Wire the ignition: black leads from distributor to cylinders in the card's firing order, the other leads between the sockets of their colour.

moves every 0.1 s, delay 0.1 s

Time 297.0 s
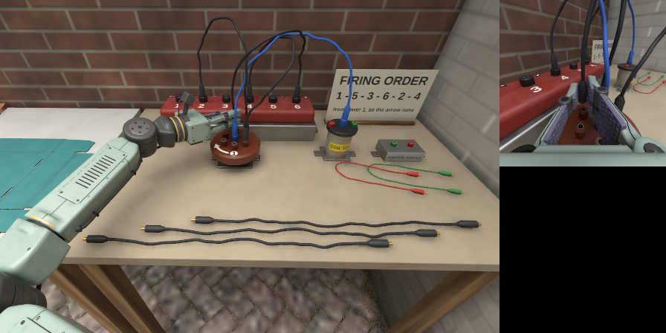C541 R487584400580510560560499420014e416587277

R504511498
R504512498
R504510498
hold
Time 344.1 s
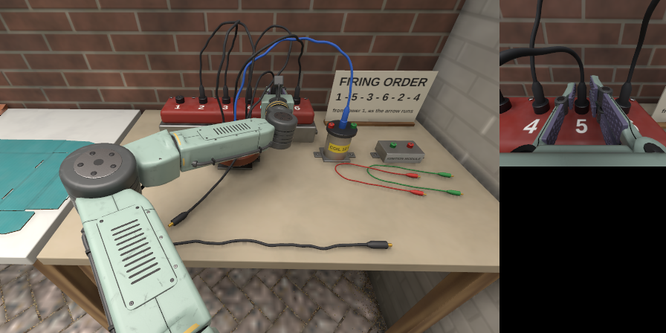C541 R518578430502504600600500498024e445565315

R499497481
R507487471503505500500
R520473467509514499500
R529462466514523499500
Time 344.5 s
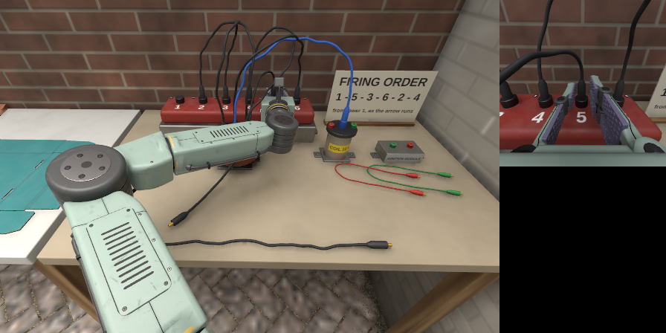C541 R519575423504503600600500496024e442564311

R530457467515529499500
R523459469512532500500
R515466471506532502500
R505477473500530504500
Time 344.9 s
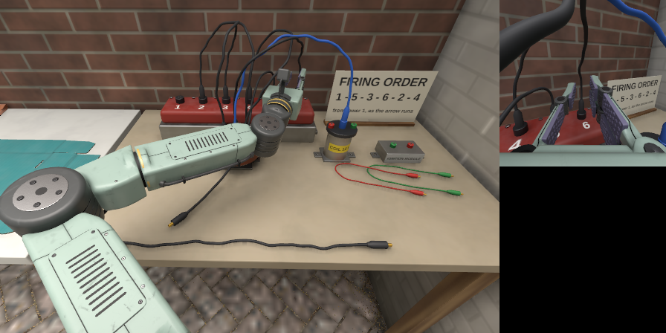C541 R530559410541485590591502459024e431568302

R498486473494529506500
R491494472489528507500
R486497469484527507500
R482494463481526507500
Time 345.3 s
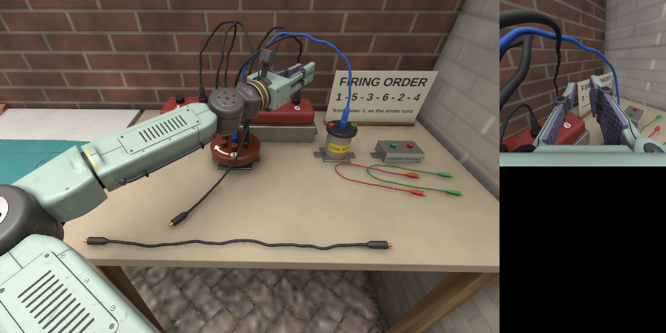C541 R530552398574495567567503426024e424563290

R479490456479526506500
R476485450479525505500
R475482447480524504500e499484485
R474483444479523505500e498494491
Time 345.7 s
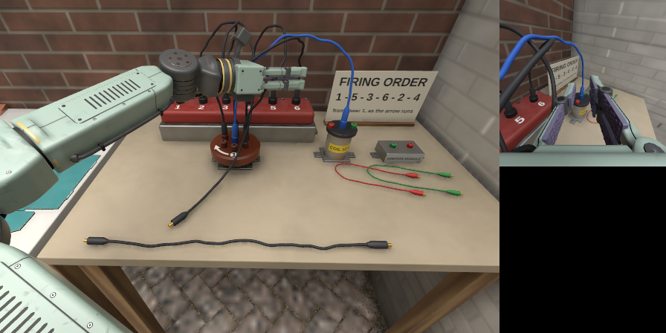C541 R522549381593516534537484408024e423549280

R471488443477521508500e497501494
R470494443475519512500e499500497
R468498443473516516500e499500498
R468503444473514520500e500500499
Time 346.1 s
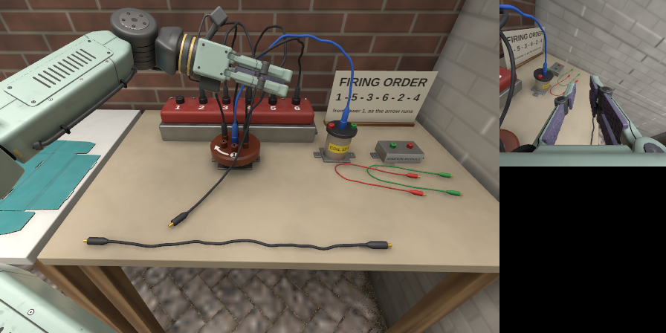C541 R510544357595532499513456411024e422548276

R470508447474512523500e501498500
R475515454476508527500e504491500
R482525461479505531500e505489501
R487538474487501533500e504492501
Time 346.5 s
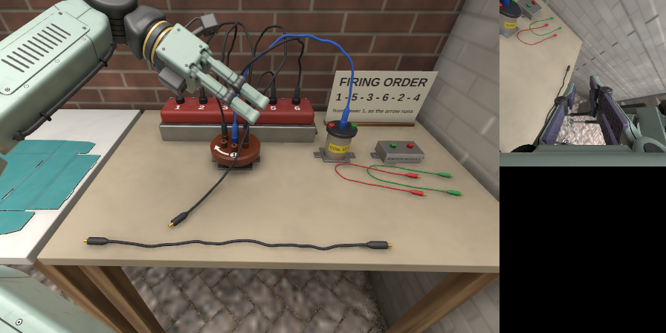C541 R498547335579554470520431430024e422547274

R490552488496499533500e502497501
R486559499504497531500
R478558507509496527500
R467554512511496526500
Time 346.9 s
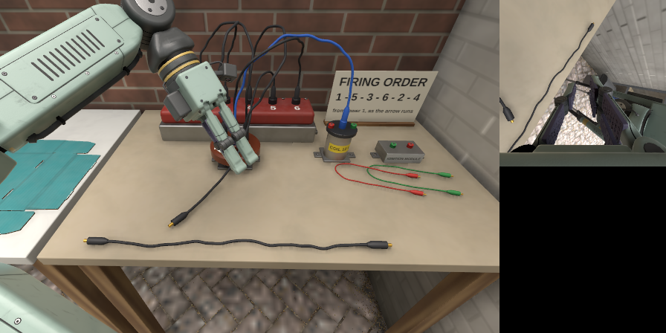C541 R493567328548580465551442437024e423544273

R458546513511496524500e494504489
R451539514511495524500e492507487
R446531513511494524500
R448522511510495521500e496501485
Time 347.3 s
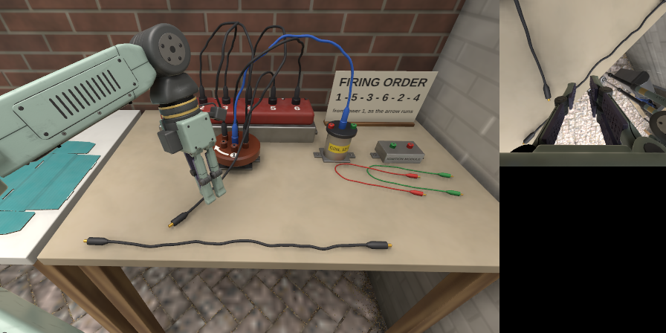C541 R476588333518596481571474435024e421545268

R458513507507496516500e494509491
R473507505504497511500e495509496
R489503502
R497500500
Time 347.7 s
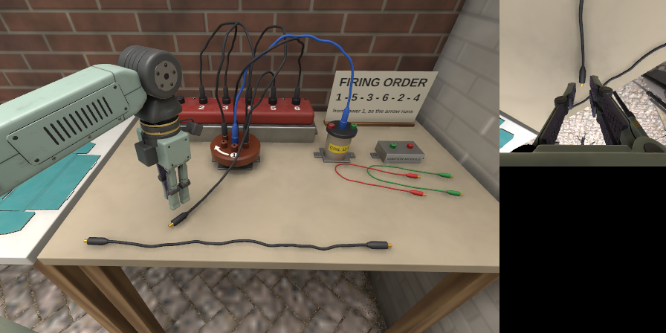C541 R459594337495600491578499438024e419547264

hold
hold
R504510500501501500500
R507520500501503500500
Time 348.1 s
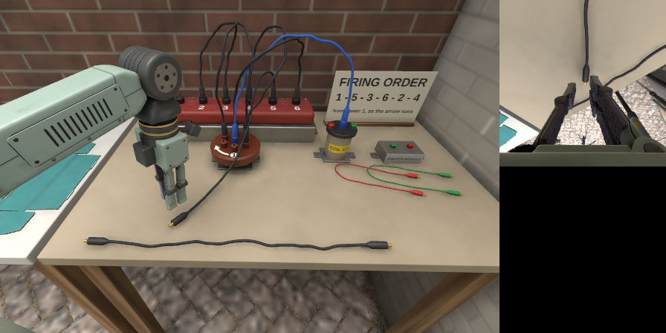C541 R458594337494599492578500438024e419547264

R507525501500504499500
R504524501500504499500
R502522500
R501520500
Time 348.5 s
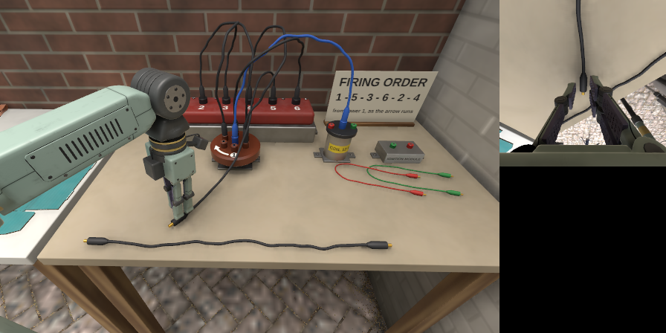C541 R460604337494600492575500434024e417552265

R500514500
R500509500
R500504500
R500502500
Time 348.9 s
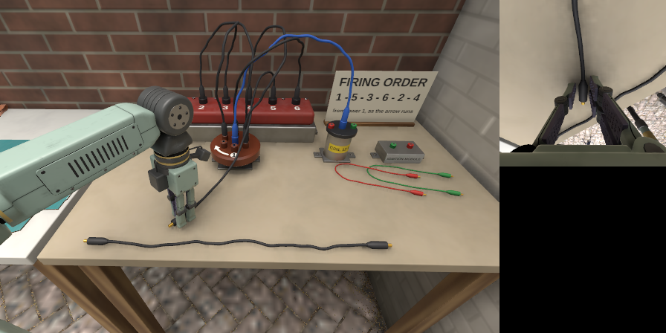C541 R460610337494600493575500434024e416555265

R500501500500500500476
hold
hold
hold
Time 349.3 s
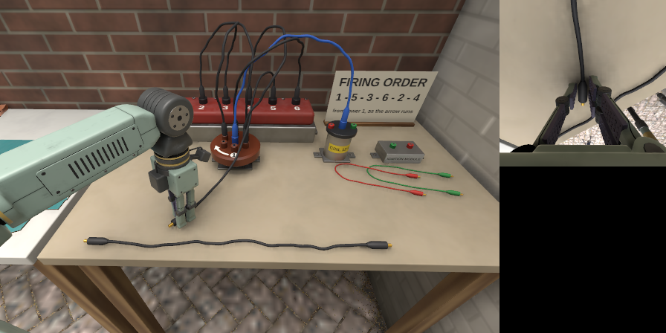C541 R460610337494600493575500434018e416555265

R500501500
hold
hold
hold
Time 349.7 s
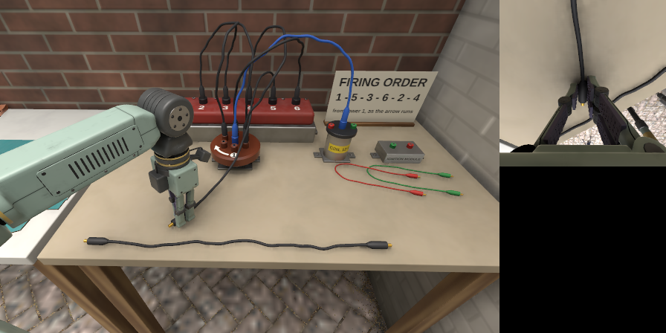C541 R460610337494600493575500434015e416555265

hold
hold
R500492499499503497500
R500483498497506492500
R500477496492510483500
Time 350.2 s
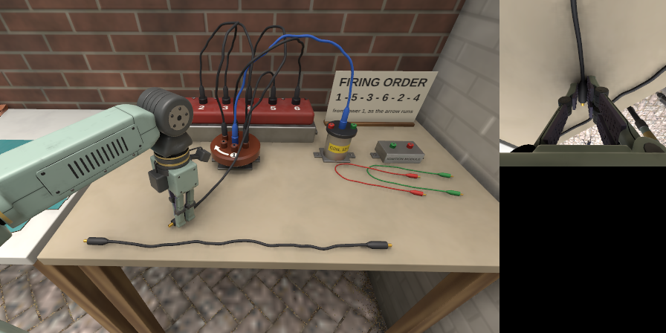C541 R460609337495600492574498433015e416555265

R500475493488512474500e498506499
R500474490486510468500e500499498
R499472489486506466500e500499499
R498471490486501465500e499503500
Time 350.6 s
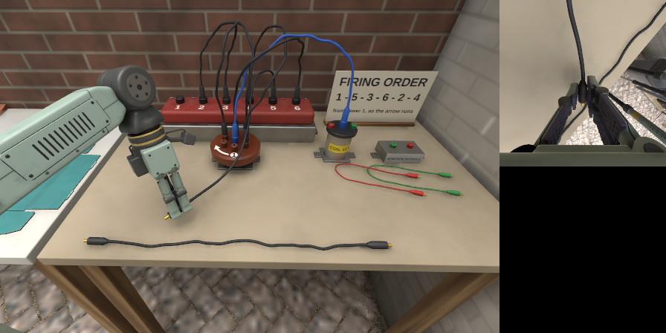C541 R461599334526594477557466425015e416557264

R498472491485497466500e497512501
R499473493484493468500e495522500
R500474495484489468500e493528497
R502475497484486469500e493527489
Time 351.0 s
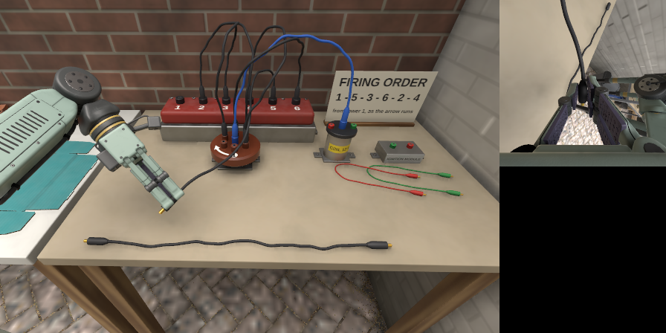C541 R460587330568563462532429438015e414561264

R503475499485483469500
R505477503486479472500e492533471
R506478507487476473500e493534462
R507480512489472476500
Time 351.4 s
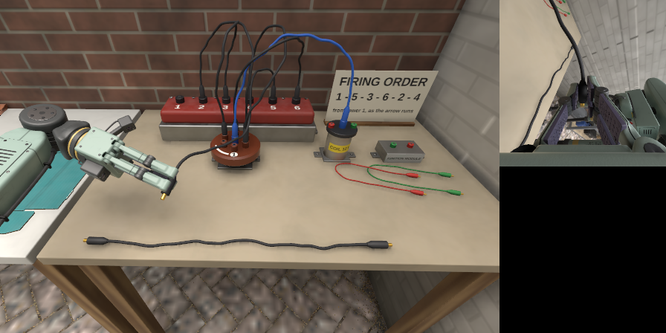C541 R461576330594521474509409460015e411573257

R507483516491469479500
R509486522495466484500
R510490527498465490500
R511494533502463497500e506506458
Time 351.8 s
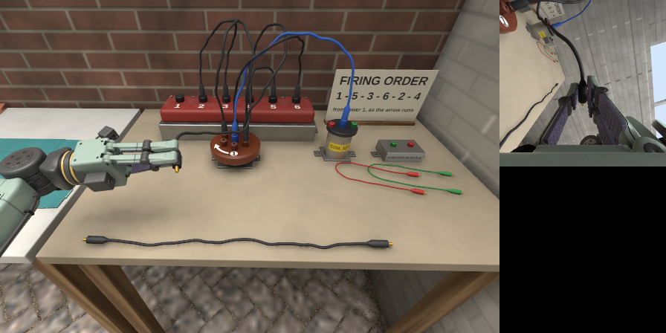C541 R464568337598490515495405471015e411583238

R511498537505463504500e506499469
R511503539508466513500e503491483
R510506540510470520500e500485496
R510509539512474525500e499477505
